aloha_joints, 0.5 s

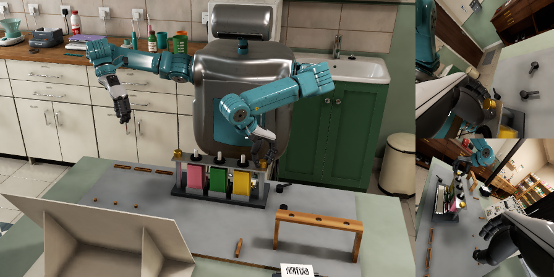R joints 145 77 -113 108 115 -71 -13, 462 -328 253, -1 1 -100, 72 70 0, 32, tips 15 23 124, 24 70 125, 6 70 125. L joints 121 9 -113 70 125 -116 -167, 486 134 163, -1 -1 -100, 75 -66 0, 22, tips 16 -28 124, 23 -66 125, 6 -65 124. Torso joints 243. Base. Camera 1622 247 834, -86 -21 -46, -24 97 0
[2.111, 0.164, -1.976, 1.215, 2.186, -2.018, -2.907, 0.23, 0.016, -0.028, 0.124, 0.023, -0.066, 0.125, 0.006, -0.065, 0.124, 2.539, 1.340, -1.971, 1.885, 2.001, -1.237, -0.221, 0.33, 0.015, 0.023, 0.124, 0.024, 0.070, 0.125, 0.006, 0.070, 0.125, 0.243, 0.000, 0.000, 0.000]

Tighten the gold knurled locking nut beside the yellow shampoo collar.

[2.107, 0.323, -2.027, 1.163, 2.547, -1.777, -2.175, 0.29, 0.016, -0.026, 0.124, 0.023, -0.068, 0.125, 0.007, -0.069, 0.124, 2.538, 1.341, -1.971, 1.886, 2.000, -1.236, -0.221, 0.34, 0.015, 0.023, 0.124, 0.024, 0.070, 0.125, 0.006, 0.070, 0.125, 0.243, 0.000, 0.000, 0.000]
